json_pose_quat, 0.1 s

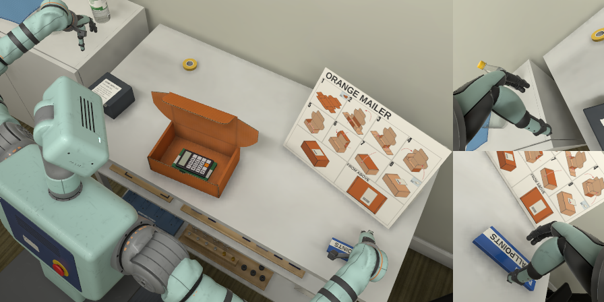R 479 -574 802, 2 0 -100, 99 13 2, 67, tips 13 -1 104, 18 79 105, 3 79 105. L 554 493 951, 1 1 -100, -94 -34 -2, 76, tips 13 5 104, 18 -84 105, 3 -83 105. Base. Camera -102 -537 1989, 45 32 -84, 58 -81 0
{"right": {"position": [0.479, -0.574, 0.802], "rotation": [0.006, 0.661, 0.750, 0.008], "gripper": 0.067, "thumb": [0.013, -0.001, 0.104], "index": [0.018, 0.079, 0.105], "middle": [0.003, 0.079, 0.105]}, "left": {"position": [0.554, 0.493, 0.951], "rotation": [0.009, -0.818, 0.575, -0.002], "gripper": 0.076, "thumb": [0.013, 0.005, 0.104], "index": [0.018, -0.084, 0.105], "middle": [0.003, -0.083, 0.105]}, "base": [0.000, 0.000, 0.000]}

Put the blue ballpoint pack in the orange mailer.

{"right": {"position": [0.478, -0.571, 0.778], "thumb": [0.013, 0.001, 0.104], "index": [0.018, 0.077, 0.105], "middle": [0.003, 0.078, 0.105]}, "left": {"gripper": 0.077, "thumb": [0.013, 0.006, 0.105]}}
